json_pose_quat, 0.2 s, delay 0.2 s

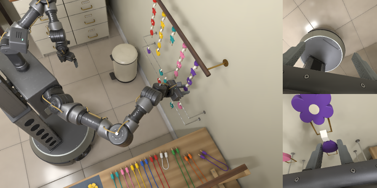R 619 -663 999, 82 -33 -47, -38 -93 0, 33. L 330 121 746, 0 0 -100, 39 -92 0, 110. Base. Camera -25 -883 2085, 36 30 -88, 70 -71 4
{"right": {"position": [0.619, -0.663, 0.999], "rotation": [0.099, 0.841, -0.164, 0.505], "gripper": 0.033}, "left": {"position": [0.330, 0.121, 0.746], "rotation": [0.000, -0.980, -0.199, 0.001], "gripper": 0.110}, "base": [0.000, 0.000, 0.000]}

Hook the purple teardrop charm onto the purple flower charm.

{"right": {"position": [0.619, -0.663, 0.996], "gripper": 0.049}, "base": [0.000, 0.000, 0.001]}
